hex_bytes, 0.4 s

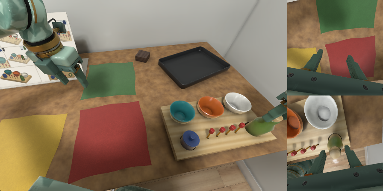R 399 313 169, 0 100 -1, 99 0 14, 50. L -227 275 276, 2 100 8, 98 -1 -21, 64. Base. Head 11 51. Camera 441, 0 78 62, 100 0 0

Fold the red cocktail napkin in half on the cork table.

8187E15F68008008008C18008008008008008006BF800800800800800
